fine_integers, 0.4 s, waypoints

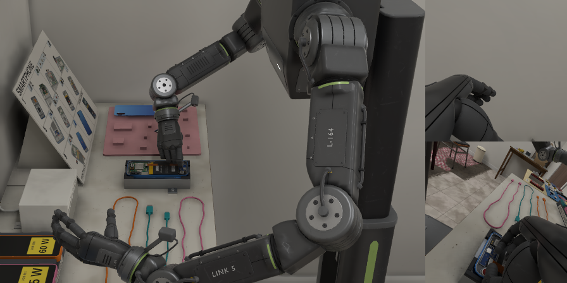R 288 -245 41, -20 6 -98, 9 99 4, 8, tips 15 25 91, 15 54 92, 5 36 60, -8 34 54, -18 34 48. L 511 270 249, 30 -94 17, -91 -34 -23, 81, tips 13 10 103, 18 -89 104, 3 -89 105, -11 -90 102, -24 -88 86. Base. Camera 450 1328 971, -13 -87 -48, -99 14 3
28831,-24466,4078,-1316,-29358,-726,795,1454,2461,9063,1452,5411,9242,501,3621,6032,-825,3413,5367,-1835,3373,4836,51050,27006,24925,12101,-11138,17079,8060,1263,1029,10332,1775,-8899,10427,333,-8948,10526,-1057,-9013,10209,-2364,-8787,8575,0,0,0

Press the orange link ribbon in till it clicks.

32820,-25186,5456,-1378,-30326,-170,668,1462,2494,9073,1453,5310,9142,501,3625,6209,-828,3442,5440,-1835,3374,4933,51059,26997,24919,12108,-11137,17074,8060,1263,1028,10332,1775,-8898,10428,333,-8947,10526,-1057,-9014,10208,-2364,-8786,8575,-10,-8,0
